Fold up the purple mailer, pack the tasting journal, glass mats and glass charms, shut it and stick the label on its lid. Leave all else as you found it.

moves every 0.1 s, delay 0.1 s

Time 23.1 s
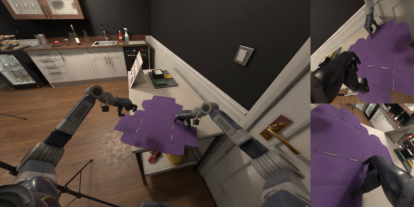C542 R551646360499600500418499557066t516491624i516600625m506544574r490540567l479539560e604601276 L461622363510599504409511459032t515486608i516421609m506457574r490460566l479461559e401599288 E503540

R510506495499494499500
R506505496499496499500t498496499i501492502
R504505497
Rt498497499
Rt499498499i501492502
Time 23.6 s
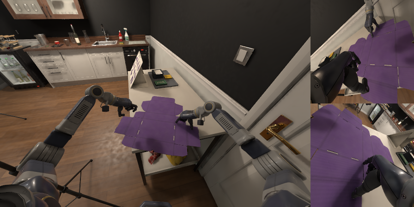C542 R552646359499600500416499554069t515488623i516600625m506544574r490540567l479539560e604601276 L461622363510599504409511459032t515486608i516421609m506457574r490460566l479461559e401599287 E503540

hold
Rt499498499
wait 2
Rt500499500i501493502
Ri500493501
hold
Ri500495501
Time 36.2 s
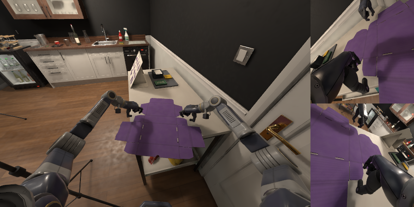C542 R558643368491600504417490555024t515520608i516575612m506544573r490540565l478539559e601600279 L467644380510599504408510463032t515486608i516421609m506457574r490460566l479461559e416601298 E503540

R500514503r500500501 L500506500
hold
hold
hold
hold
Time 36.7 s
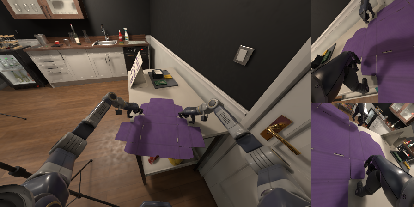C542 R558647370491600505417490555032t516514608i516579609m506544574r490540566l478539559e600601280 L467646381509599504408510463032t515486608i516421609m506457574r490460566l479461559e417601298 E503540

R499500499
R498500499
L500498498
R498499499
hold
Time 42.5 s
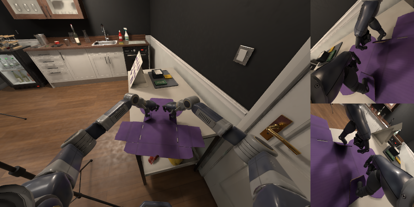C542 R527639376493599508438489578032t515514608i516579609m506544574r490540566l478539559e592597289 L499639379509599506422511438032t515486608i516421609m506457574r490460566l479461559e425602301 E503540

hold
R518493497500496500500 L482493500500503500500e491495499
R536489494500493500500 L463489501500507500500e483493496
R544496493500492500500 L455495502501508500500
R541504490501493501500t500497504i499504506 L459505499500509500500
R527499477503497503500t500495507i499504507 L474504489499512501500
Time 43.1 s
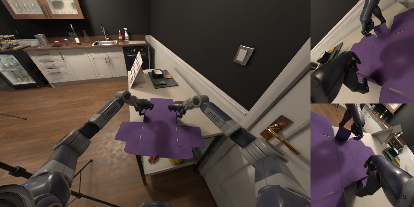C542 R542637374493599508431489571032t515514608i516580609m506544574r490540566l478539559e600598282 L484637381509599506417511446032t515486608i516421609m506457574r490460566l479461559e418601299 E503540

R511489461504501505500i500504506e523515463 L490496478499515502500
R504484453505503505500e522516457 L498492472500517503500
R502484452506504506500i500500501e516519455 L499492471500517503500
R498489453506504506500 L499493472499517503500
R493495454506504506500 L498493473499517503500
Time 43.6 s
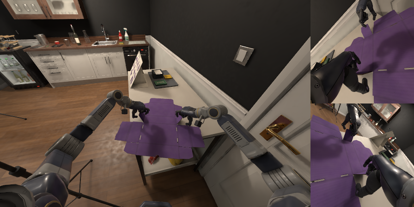C542 R546631353484597519435475572039t515509615i515584616m506544574r490540566l478539559e609609258 L479635369506600503404507472032t515486608i516421609m506457574r490460566l479461559e413601296 E503540

R487501455506504506500 L498493473499517503500
R484505454506504506500e482531447 L499494473498517503500e496494501
R483506455507503506500e476528444 L501495474498516502500e497494502
R483505458507503506500e478518444 L503497477499514502500
R483506459507503506500e494499447 L512505482500510502500
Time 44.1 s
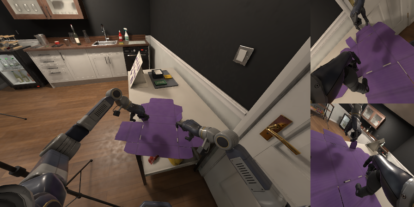C542 R538632330475591533444458571039t515509615i515584616m506544574r490540566l478539559e598624227 L478632355502600500400502503032t515486608i516421609m506457574r490460566l479461559e411599296 E503540

R483507459506503505500e510482451 L523514487500506501500
R486507465505503505500e516476464 L526516491
R490505475503502504500e518477480 L520513494
R492505481502501503500e519478492 L516511497500500500500
R492504483502501502500e519478497 L515511497
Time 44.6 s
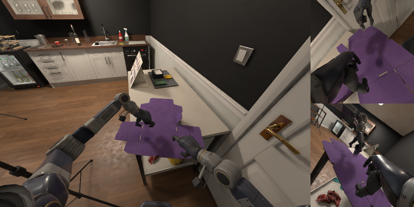C542 R531635313470585544452447569039t515509615i515584616m506544574r490540566l478539559e605614210 L488639349500600500401500511032t515486608i516421609m506457574r490460566l479461559e416603297 E503540

R493504484502501502500e517480499 L515511497
R490509486502501502500e510489501 L512511497
R487518491502501502500e501501504 L508513497
R485523497e495510507 L504514498
R487523502e495512513 L501513499
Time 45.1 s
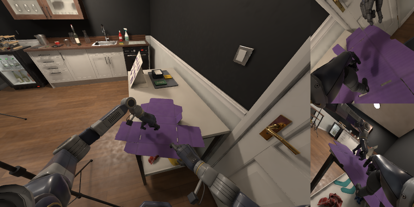C542 R525641307468582548455442568039t515509615i515584616m506544574r490540566l478539559e608611210 L495646348500600500401500511032t515486608i516421609m506457574r490460566l479461559e419606297 E503540

R490519507e502507521 L500512500
R496510514e507503528 L500513499
R500502518 L500512499
R501500512 L500513499
hold
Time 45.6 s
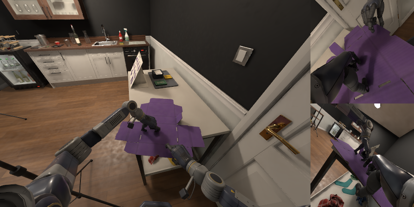C542 R522648314468582548455442568039t515509615i515584616m506544574r490540566l478539559e610613222 L495650349501600501401501511032t515486607i516421608m506457574r490460566l479461559e420607297 E503540

hold
Li499500501
R500499501
R500496502 Lt501500502i499500502
R501485505
R502473509500499500500
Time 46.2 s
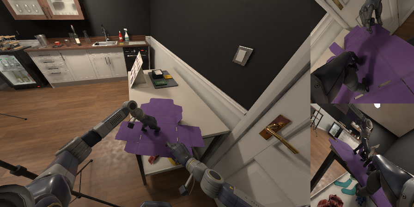C542 R522645315468582548455442568040t516509615i515584616m506544574r490540566l478539559e612611225 L495650349500600501401500511032t515486608i516421608m506457574r490460566l479461559e420607297 E503540

R502469514
R502470519
R501474524t498503500
R501480529t498504500
R502488533t497505500 Lt500500503
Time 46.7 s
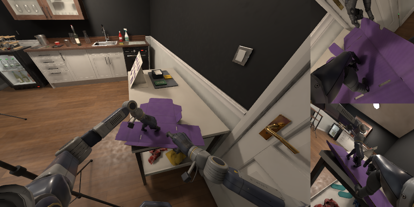C542 R523632324467582547454442568042t516506616i515584616m506544574r490540566l478539559e619600244 L495650349501600501401501510032t516486608i516421608m506457574r490460566l479461559e420607297 E503540

R503496535
R503505535t498504499 Li499499503
R502509528
R501502502t497504498e500500500
R500495477t497503499e505500483 Lt500500503
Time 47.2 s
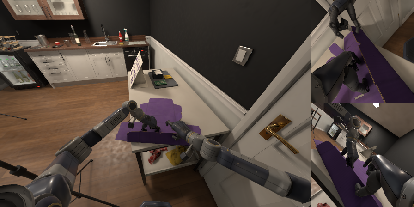C542 R524631338467582547454443568039t516510616i515584616m506544574r490540566l478539559e619596254 L495650349501600501401501510032t516486608i516421609m506457574r490460566l479461559e420607297 E503540

R502498466
R504505468
R503505482t499500500e496515470
R501503495t500499500e492519479
R500501500e490519484 Lt500500503
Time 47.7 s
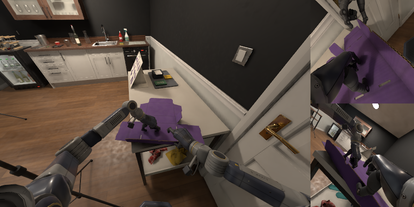C542 R525631325467581548455442568037t513512615i515584616m506544574r490540566l478539559e618603238 L495650349501600501401501510032t516486608i516421609m506457574r490460566l479461559e420607297 E503540

Rt500499500e489518485
Rt500499501e487518485
Rt501499501e486519486 Li499498502
Rt501499501e484519486
Rt501499500e482520485 Lt500500504
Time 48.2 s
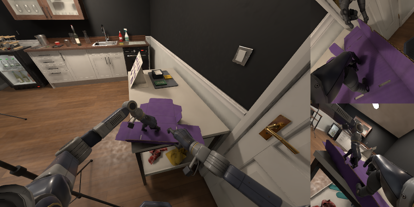C542 R525631325468582548455442568039t515509616i515584616m506544574r490540566l478539559e610613230 L495650349501600501401501510032t516486608i516421609m506457574r490460566l479461559e420607297 E503540

Re479520485
Re477521485
Re473521485 Lt500500503
R505504497499500499500t500501500i501496496e487509486
R515511491498499498500t500508499i501493499m500500499r500500499l501500499e518481490 Li499498501
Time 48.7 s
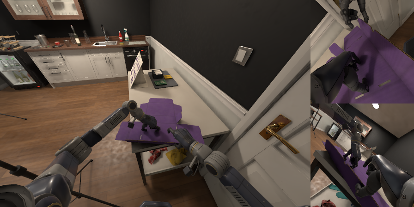C542 R525631325467582548455442568040t515509616i515584616m506544574r490540566l478539559e599623222 L495649349501600501401501510032t516485608i515421609m506457574r490460566l479461559e420607297 E503540

R525516489496497497500t501519497i502484497m500500497r500500497l501500498e544456500
R530515493493494495500t502527493i503477494l501500497e553441516 Lt500501503
R530512497490492492500t500497494i499504495m500500501r500500501l500500501
R529510499490491491500t499491496i499508496e541422538
R525506506491491492500t499484498i498514499e528422544
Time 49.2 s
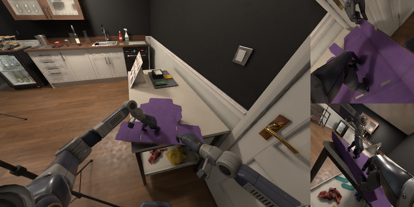C542 R539639320472590534443456569018t516524610i517570610m506544573r490540565l479539558e624590231 L495649349501600501401500510032t516485608i516421609m506457574r490460566l479461559e420607297 E503540

R514497520492491493500t499494499e512446547
R501490529493490493500t500497499e499479544
R490490530493489493500e492494545
R483492527494488493500i500501500e489493547
R477493522495488493500e485490548
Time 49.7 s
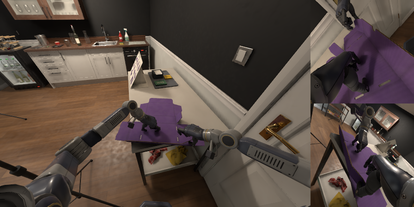C542 R541636332481597515423476559032t516514608i516579609m506544574r490540566l479539559e624575257 L495650349501600501401500510032t516485608i516421609m506457574r490460566l479461559e420607297 E503540

R472495516495488493500t499501500e482492545 Lt500501503
R469498509496488495500e481495539
R469500502498488497500
R469502496500488498500
R471504490500490499500t500501500
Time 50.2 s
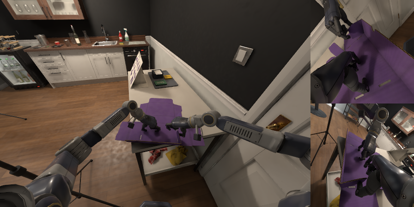C542 R526635336487599506410486541032t515514608i516579609m506544574r490540566l479539559e615573276 L495650349501600501401500510032t516485608i516421609m506457574r490460566l479461559e420607297 E503540

R473507485500494500500
R479507486e493499509 Li499498502
R490504492500499501500e496497505 Lt499501502
Re499499501
R501500500500500500500
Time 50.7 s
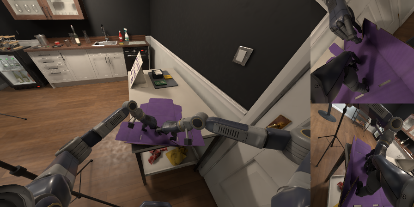C542 R517638331487599505408486535031t515515608i516579609m506544574r490540566l479539559e612573280 L495650349501600501401501510032t516485608i516421609m506457574r490460566l479461559e420607297 E503540

Rt501499501
hold
hold
hold
R500501501
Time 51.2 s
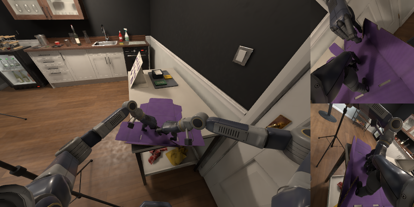C542 R517638331487599505408486535032t516514609i516579609m506544574r490540566l479539559e612573280 L495650349501600501401501510032t516485608i516421609m506457574r490460566l479461559e420607297 E503540

R500502502 Li499498503
Rt500500499
hold
hold
hold
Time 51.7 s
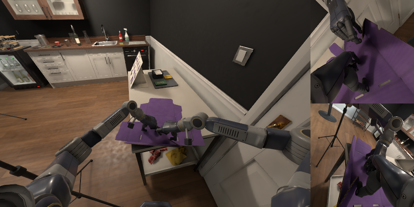C542 R517638331487599505408486535032t515514608i516579609m506544574r490540566l479539559e612574281 L495650349501600501401501510032t516485608i516421609m506457574r490460566l479461559e420607297 E503540

R513497511500501500500 Li499497502
R527494522500503500500
R536494520500508501500
R539496511500513502500e518495475
R538495500502515503500e521493467
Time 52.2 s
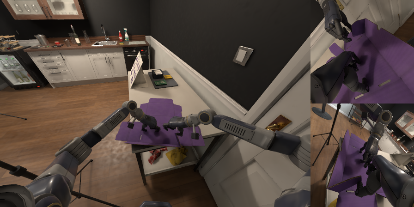C542 R532636338486599507412484546032t515514608i516579609m506544574r490540566l479539559e617575272 L495650349501600501401501510032t516485608i516420609m506457574r490460566l479461559e420607297 E503540

R532493494503513505500e520501462
R518495495502507504500e511519470
R506498499e500533484
Re494539490
Re490541491
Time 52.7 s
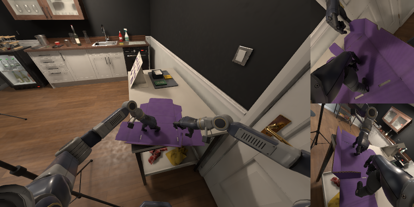C542 R540633337482598512420479555032t515514608i516579609m506544574r490540566l479539559e621586259 L495650349501600501401501510032t516485608i516420609m506457574r490460566l479461559e420607297 E503540

Re487540491 Li499498503
Re484539492
Re482538493
Re478537495
Re476535496
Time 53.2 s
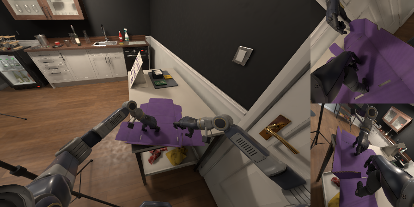C542 R541633337482598512420479555032t515514608i516579609m506544574r490540566l479539559e612608255 L495650349501600501401501510032t516486608i516421609m506457574r490460566l479461559e420607297 E503540

Re474532497
R499500500e472529498
Re471527499 Li499497503
Re471524500
Re471521501
